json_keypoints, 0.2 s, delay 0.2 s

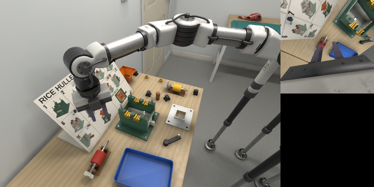R 892 137 191, -1 0 -100, -89 -46 1, 34. Base. Camera 720 458 614, 4 -72 -69, -100 -4 -2
{"arm": {"points": [893.3, 136.3, 310.9, 915.4, 149.1, 190.6, 867.7, 124.6, 191.2]}, "base": [0.0, 0.0, 0.000]}

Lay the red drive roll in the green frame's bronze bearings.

{"arm": {"points": [893.3, 135.9, 310.8, 915.5, 148.7, 190.5, 867.8, 124.2, 191.1]}, "base": [19.1, 43.5, -0.042]}
